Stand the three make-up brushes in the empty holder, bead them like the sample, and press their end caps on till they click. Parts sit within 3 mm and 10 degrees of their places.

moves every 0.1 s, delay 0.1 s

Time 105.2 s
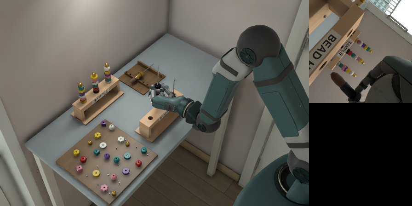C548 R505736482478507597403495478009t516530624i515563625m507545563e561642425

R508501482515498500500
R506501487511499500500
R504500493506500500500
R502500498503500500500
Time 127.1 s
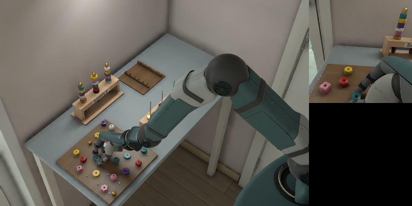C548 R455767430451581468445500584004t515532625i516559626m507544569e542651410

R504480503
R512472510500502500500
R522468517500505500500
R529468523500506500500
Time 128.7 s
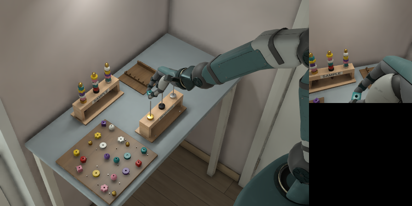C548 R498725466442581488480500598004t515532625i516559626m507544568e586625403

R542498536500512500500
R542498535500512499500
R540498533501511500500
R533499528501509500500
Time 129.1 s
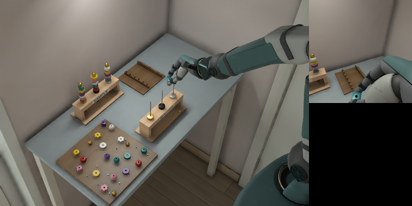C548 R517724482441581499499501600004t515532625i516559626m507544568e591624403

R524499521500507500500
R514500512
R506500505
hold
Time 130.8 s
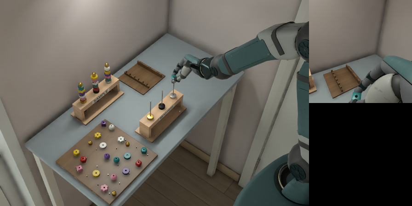C548 R519730489441581502504500600004t515532625i516559626m507544568e588626410

R499510500500495494500
R498508501500491489500
R498507501501489487500
R498508501501488487500
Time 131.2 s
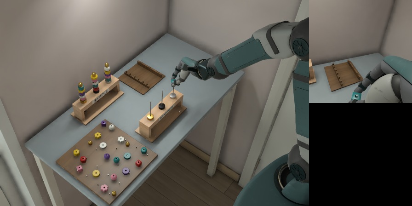C548 R519735489450587498495500600005t515532624i516559626m507544567e585627413

R497508500501488487500
R497509500502487487500
R498509500503486488500
R498509500503486488500
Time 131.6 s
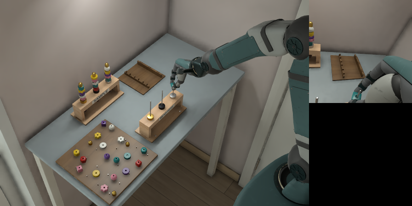C548 R518739489468594493477500597004t516532624i516559626m507544567e583628415

R497510500503486489500
R497511500504486490500
R498510500505486490500
R499510499505486491500
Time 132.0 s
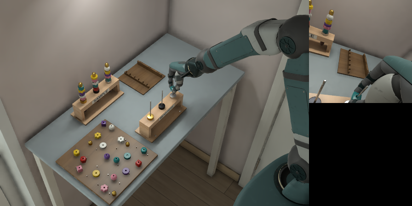C548 R518743489484599493458500591004t516532624i516559626m507544567e581630418

R499511499504488492500
R499512499503491494500t500505500i501495499
R499508500t500502500i500498500
R499503500t500499500i500501500
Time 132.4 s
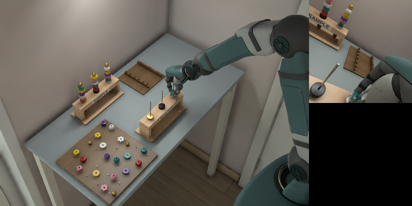C548 R518748489496600497444500583005t516532625i516559626m507544567e578632420

R500500500500500500500t500497499i499503499
R500500500t500495499i499505499
Rt500493499i499509499m500500502
Rt500497500i500506500m500499504
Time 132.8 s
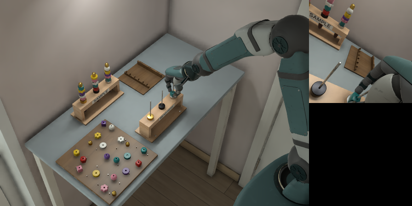C548 R518748489496600497444500583010t515528624i515563625m507544567e578632421

Rm500498504
Rm500499504
hold
hold
R501500500499506504500t500499500i500501500m500501502
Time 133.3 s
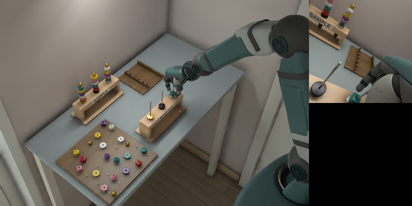C548 R518748489496600497444500583014t515526624i515568625m507542572e578632421

R502500500498512509500
R503500500497515511500
R503501500496515511500
R503501501496515511500
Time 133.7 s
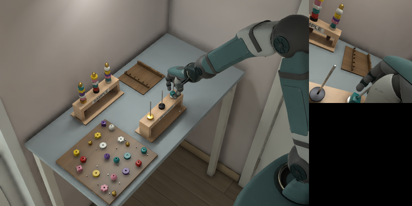C548 R518748489485599495456498590016t515525624i515569625m507543574e578632421

R503501501496515512500
R503501500496514512500
R504501500496514512500
R503501500496514512500
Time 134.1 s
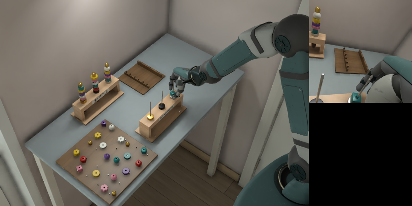C548 R519748489468594494476498597016t515525624i515569625m507543574e579632421

R503501500497512511500
R502501500498507507500
hold
hold
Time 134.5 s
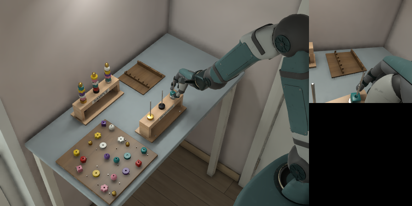C548 R519748489453588497492500600016t515525624i515569625m507543574e579632421

R500500500500500500500t500505500i500496500
hold
Ri500496500
Rt500504500i500495500
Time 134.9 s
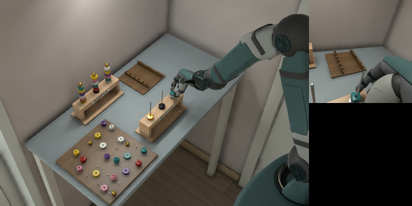C548 R519748489453588497493500600011t515529624i516566625m507543574e579632421

hold
Rt500503500i500495500
Rt499504500i500495500
Rt499500500i500499500
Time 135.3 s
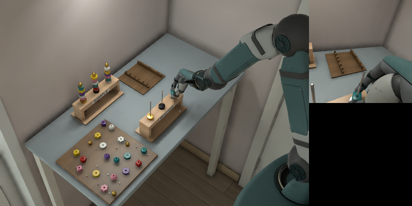C548 R519748489453588497493500600006t516532624i515562626m507543574e579632421

Rt500504499i501496499m500500498
Ri501496498m500500497
Rt501506498i501494498
R500499500m500500497
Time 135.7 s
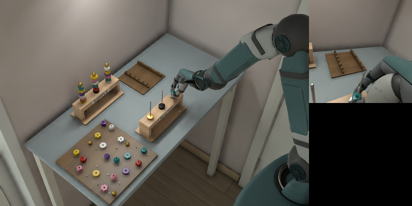C548 R519748489453588497493500600005t515532624i516561625m507543573e579632421

R500498500500499499500m500500497
R499498501500496496500t500505499m500500497
R499498501501493492500
R498499500501490490500
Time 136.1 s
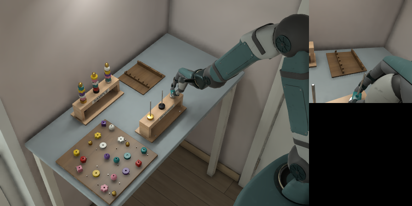C548 R519748489457590495489500599004t516532624i516560625m507544569e579632421

R498499500502489490500
R498499500502490491500
R498499500502491492500
R499500500501494495500
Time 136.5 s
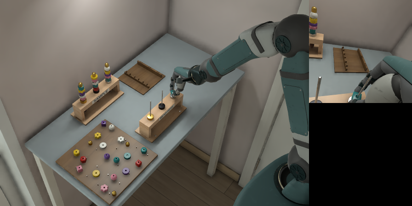C548 R519748489470595492475500597005t516532624i516560625m507543568e579632421

R500501500t500504499i500497499m500500499
R500501500t500501500i500499500
Rt500499500i500501500m500500501
Rt500497500i500503500m500500501
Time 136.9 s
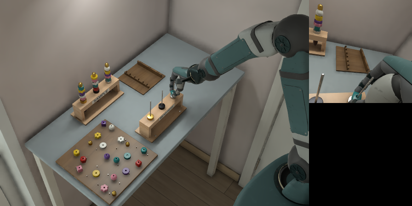C548 R519748489473596492471500596005t516532624i516561625m507544568e579632421

Rt500495500i500505500
Rt500493500i500507500m500500502
Rt500495500
Rm499500502
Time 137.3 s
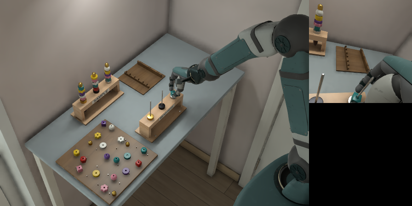C548 R519748489473596492471500596014t515526624i516566625m507543569e579632421

Rm499500502
Rm500500502
Rm500500502
Rm500500502
Rm500500502
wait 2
R503500501
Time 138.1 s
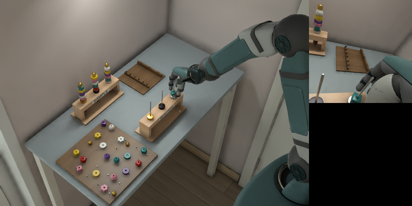C548 R519748489473596492471500596016t515525624i516569625m506543574e579632421

R505500501t500505500i500496500
R504500501500500500500
Rt500505500i500496500
Rt500504500i500495500
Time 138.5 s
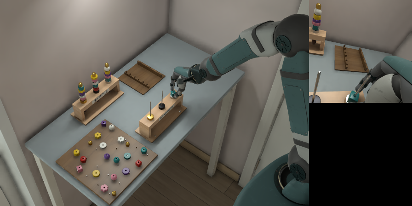C548 R520748490474596492472500596011t515529624i516566625m506543574e579632421

Rt500504500
R500500500t500504500i500495500
Rt500504500i500495500
Rt499500500i500499500
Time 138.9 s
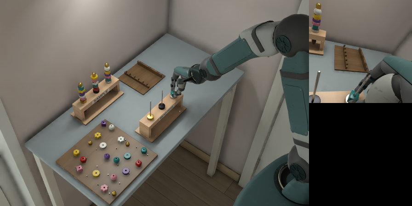C548 R520748490474596492472500596005t516532625i516561626m506543574e579632421

Rt500504498i500496498m500500499
Rm500500497
Rt501507499i501494499
R500499500t500506499i501495499m500500497
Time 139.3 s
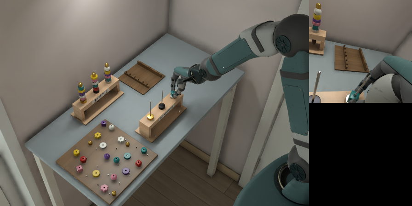C548 R520748490474596492472500596004t515533624i516560625m506543573e579632421

R500498500m500500497
R499498500501495496500m500500497
R498499500502490493500
R498500500503488491500
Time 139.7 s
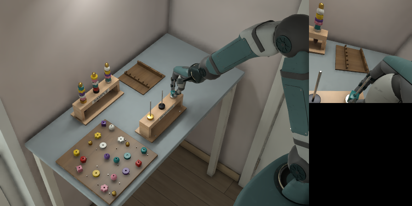C548 R520748490478597492467500595004t515533624i516560626m507544569e579632420

R498500500504487491500
R498499500505486491500
R498499500505486492500
R498500500505487492500
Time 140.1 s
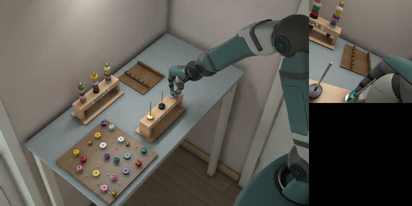C548 R520748490490599495452500588004t515533624i516560626m507544568e579632421

R498500499505487492500
R498500499505487493500
R498500499505488494500
R499501500503492496500
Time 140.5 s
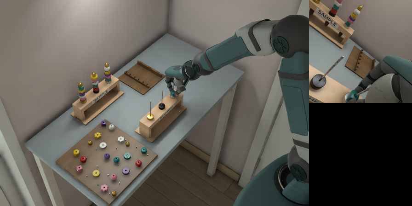C548 R519748490503600502435500576004t515533624i516560625m507544568e578632421

Rt500504499i500496499m500500499
R500501500500500500500t500501500i500499500
Rt500499500i500501500m500500501
Rt500497500i500503500m500500501
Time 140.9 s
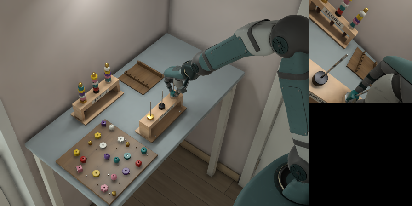C548 R519748490505600504431500573004t515533625i516561626m507544568e578632421

Rt500495500i500505500
Rt500494500i500507500m500500502
Ri499504500
Rt500498500m500500502
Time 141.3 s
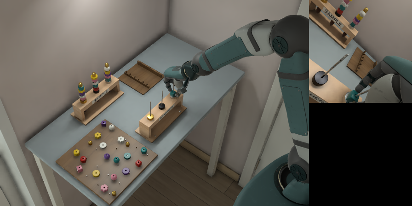C548 R519748490505600504431500573013t515527625i516567626m507544570e578632421

Rm500500502
Rm500500502
Rm499500502
Rm499500502
Rm500500502
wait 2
R500490500t500499500i500501500
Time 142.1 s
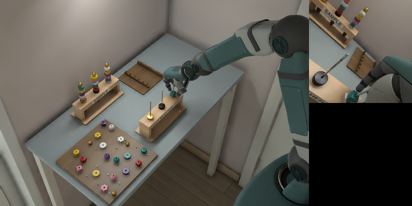C548 R519748490505600504431500573014t515526625i515567626m507543574e578632421

R500478500
R500464499
R499457497500499500500t500499500
R493462488500496500500
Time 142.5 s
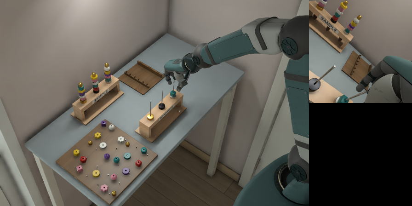C548 R519737489505600505431500573015t515525625i515568626m507543574e581630416

R486474478500493499500
R478486467501490499500
R473492459501488499500
R470496454501487499500
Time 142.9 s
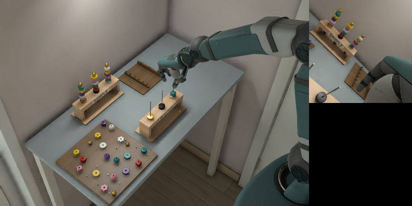C548 R514728482505600506425500566016t515525625i515568626m507543574e585626408

R469498453501486499500
R469504454501486499500
R470510454501486500500
R471517455500487500500
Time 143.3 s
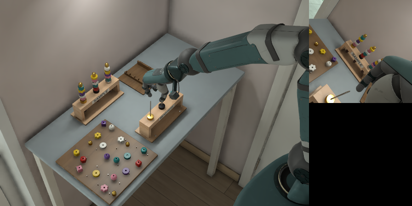C548 R501728461505599509412500548016t515525625i515568626m507543574e584625403

R471521456500487500500
R472524456501487500500
R472524456501487500500
R473524456501487500500
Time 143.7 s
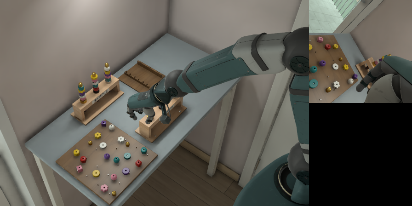C548 R490736444504599512405500531016t515525625i515568626m507543574e578627402

R472524457501488500500
R473524457501488500500
R473524457501488500500
R473524456501488500500
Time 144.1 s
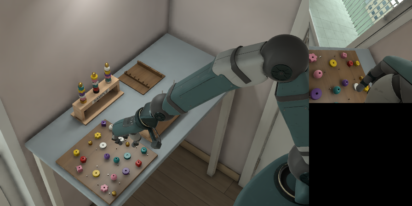C548 R479746427502599514401500513016t515525625i515568626m507543574e567631401

R473524457501489500500
R474524457501489500500
R475522459501490501500
R480518466501492501500
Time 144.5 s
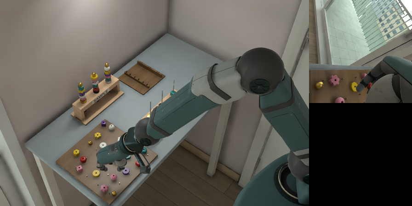C548 R468756410500599515400501496016t515525625i515568626m507543574e556637398

R486513475500494501500
R492507486
R497502494500499500500
hold
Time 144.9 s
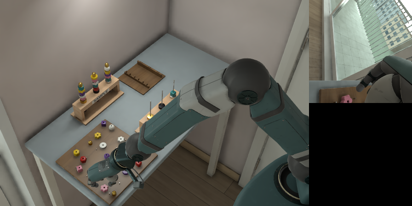C548 R463761402498599516401500489016t515525625i515568626m507543574e549641394

hold
R501502499504495501500
R502504499508490502500
R503505498509488503500
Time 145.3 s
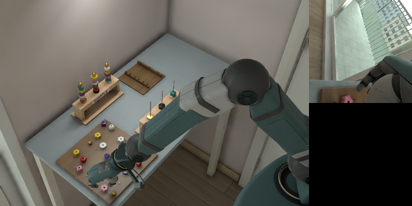C548 R463761401497598519401500484016t515525625i515568626m507543574e549641394

R502505498509488503500
R502506498510488502500
R502507499509489502500
R501510501506493501500
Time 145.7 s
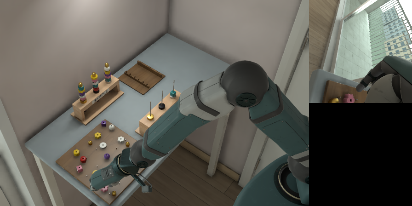C548 R463764401489594531405500467016t515525625i515568626m507543574e548642393

R500512504
R499509504
hold
R500500500i500501500
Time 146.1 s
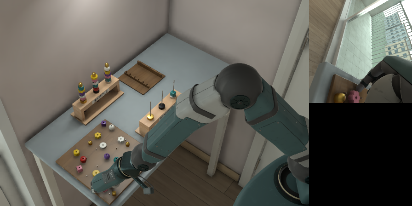C548 R463767402487593534407500464016t515525625i515568626m507543574e545644394

Rt500506500i500494500
hold
Rt500506500
Rt500501500
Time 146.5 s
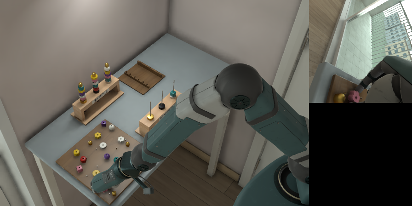C548 R463767402487593534407500464010t515529625i515565626m507543574e545644394

Rt501503499i501495499m500500499
Rm500500498
Rt501505499i501494499m500500497
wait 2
R501490501
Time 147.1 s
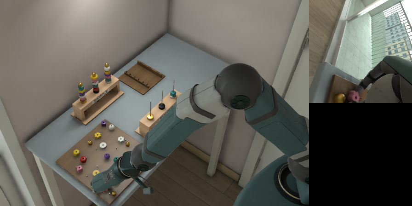C548 R463767402487593534407500464010t515529625i515564626m507543571e545644394

R502478503500501500500
R508470513500503500500
R515469524500505500500
R521471534500508500500
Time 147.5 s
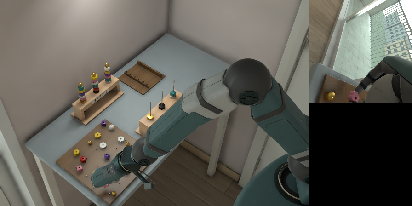C548 R464761403487593534406500465010t515529625i515563626m507543571e551640394

R525473540500509500500
R527475543500510500500
R527475544500510500500
R527475544500511500500
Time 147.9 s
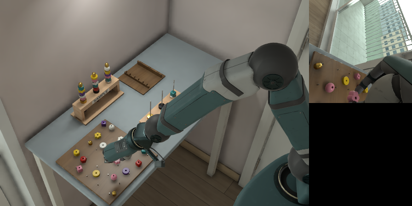C548 R474748419491593536403500477010t515529625i515563626m507543571e563632398

R527475544500511499500
R527475545500511499500
R528475545501511500500
R528475545501511500500
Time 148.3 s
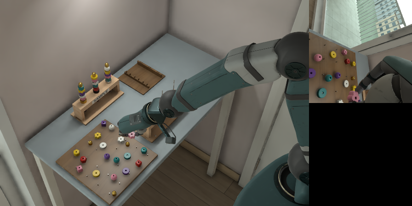C548 R485738436497593536400500493010t515529625i515563626m507543571e575627400

R528476545500512500500
R528477546500512499500
R528480547500512499500
R529486549501512500500
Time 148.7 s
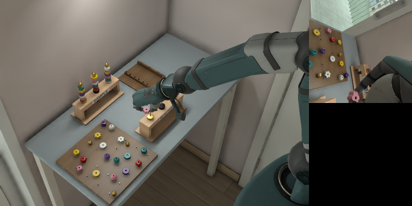C548 R496728454503593536400500509010t515529625i515563626m507543571e584625400

R531493550501513500500
R531496550500513500500
R530497548500512500500
R526499540501510499500
